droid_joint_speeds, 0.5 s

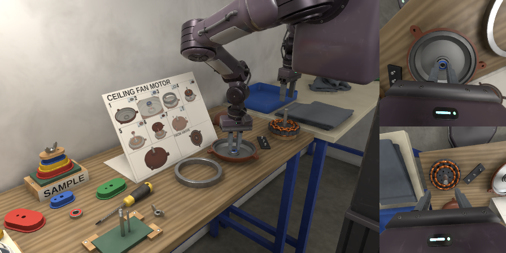R joints 97 79 -124 115 -65 -10 124, 360 -362 167, 1 0 -100, 0 100 0, 61. L joints 68 -3 -113 70 -62 -14 127, 390 -58 34, 0 0 -100, 59 80 0, 19. Torso joints 923. Base. Camera -215 796 577, 64 -65 -41, -71 -70 1

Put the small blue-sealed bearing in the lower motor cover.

[0.00, -0.01, 0.00, -0.02, 0.00, 0.01, -0.01, 0.45, -0.08, -0.05, -0.04, -0.16, 0.07, 0.01, -0.09, 0.83, -0.001, 0.000, 0.000, 0.000]
